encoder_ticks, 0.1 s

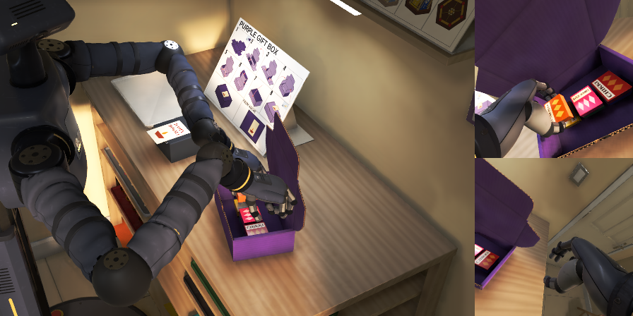R joints 92 68 -86 123 58 -69 59, 529 -263 253, 10 1 -99, 99 3 10, 39, tips 15 20 124, 24 73 125, 6 74 125, -10 40 66, -22 39 60. L joints 77 22 -98 103 38 -78 92, 539 17 81, 0 -1 -100, -100 -2 0, 51, tips 16 -13 124, 24 -79 125, 6 -79 125, -10 -43 56, -22 -41 51. Torso joints 706. Base. Camera 264 -1206 1178, 16 77 -62, 98 -20 0
3094,2821,1067,3444,2710,1259,2716,39,15,20,124,24,73,125,6,74,125,-10,40,66,-22,39,60,2928,2299,929,3214,2477,1159,3089,51,16,-13,124,24,-79,125,6,-79,125,-10,-43,56,-22,-41,51,706,0,0,2048

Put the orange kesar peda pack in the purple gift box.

3094,2822,1067,3444,2710,1259,2715,38,15,20,124,24,74,125,6,74,125,-10,40,65,-22,39,60,2898,2293,917,3194,2445,1177,3098,36,16,-31,122,23,-71,124,6,-69,123,-11,-43,55,-21,-41,51,706,0,0,2048
